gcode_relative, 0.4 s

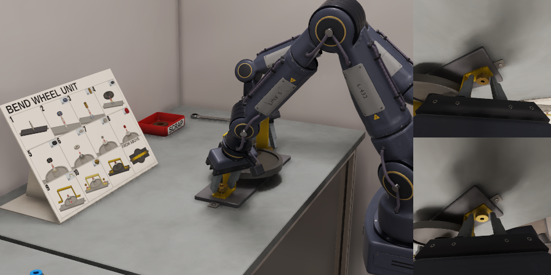R 520 -153 901, -38 27 -88, -57 -82 -1, 38. L 514 154 900, 38 -27 -89, 57 82 -1, 38. Base. Camera -108 1465 1527, 43 -84 -33, -89 -45 -1

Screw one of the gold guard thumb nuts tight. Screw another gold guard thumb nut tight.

T1 G91 G1 X0.8 Y0.2 Z-0.6 A0.1 B0.5 C17.0 S19.8
T2 G91 G1 X-1.3 Y-0.4 Z0.6 A0.0 B-0.3 C16.9 S19.9
